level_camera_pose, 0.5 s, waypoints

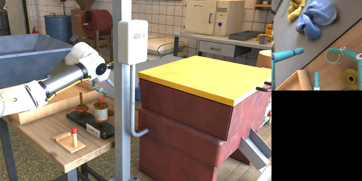R -88 403 1075, 32 68 66, -28 73 -62, 78, tips 0 -46 200, 39 23 200, -39 22 199. Base. Camera 1348, 1 36 93, 100 -1 0
R478601519532568566472573438078t500500500i500500500m500500500 B500500500

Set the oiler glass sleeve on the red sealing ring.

R484601517551561561462579453078i500499499 B500501500
